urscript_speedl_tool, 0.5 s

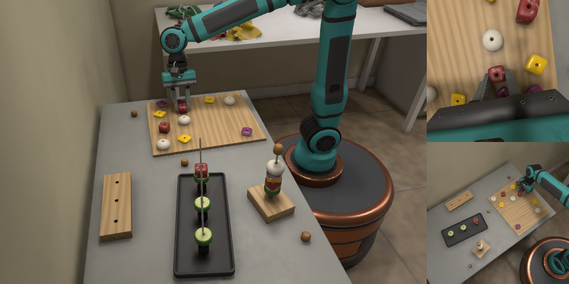R -112 629 984, 8 95 -30, -97 0 -23, 31. Camera 660, 0 63 78, 100 0 0

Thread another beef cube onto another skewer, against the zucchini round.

speedl(in_tool([0.089, 0.005, -0.119, 0.01, -0.01, -0.08]), a=5)
rq_move(195)
